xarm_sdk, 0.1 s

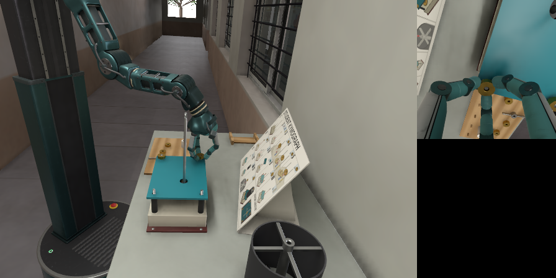R 563 64 134, -2 1 -100, -94 -35 1, 21, tips 0 -19 152, 16 9 152, -17 10 153. Base. Camera 954 -629 586, -42 80 -44, 87 49 6
arm.set_servo_cartesian([563.0, 64.4, 134.0, 179.2, 0.6, -69.8])
arm.set_gripper_position(123)
arm.move_thumb(0.0, -19.0, 152.1)
arm.move_index(16.2, 9.4, 152.5)
arm.move_middle(-16.7, 9.7, 152.5)
base.move(0.0, 0.0, 0.0)

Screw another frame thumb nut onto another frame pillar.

arm.set_servo_cartesian([564.1, 65.4, 133.9, 179.6, 0.6, -72.8])
arm.set_gripper_position(37)
arm.move_thumb(0.0, -11.1, 148.3)
arm.move_index(5.0, 3.8, 147.3)
arm.move_middle(-4.8, 1.7, 146.6)
